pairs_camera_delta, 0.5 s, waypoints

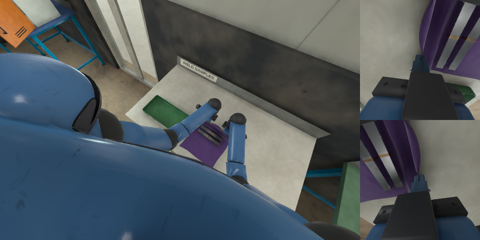R 308 84 875, 5 37 93, 63 -73 26, 2. L 196 3 912, 4 38 92, -62 73 -27, 2. Base. Camera 860, 0 -43 -90

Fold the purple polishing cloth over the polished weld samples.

R: position x=-45 y=+41 z=-45 rotation rx=+12.4 ry=+9.2 rz=-4.4 grip=-2 | L: position x=-45 y=+40 z=-45 rotation rx=+12.7 ry=+8.9 rz=-4.2 grip=-2 | base forward=+0 left=+0 turn_left=+0.0
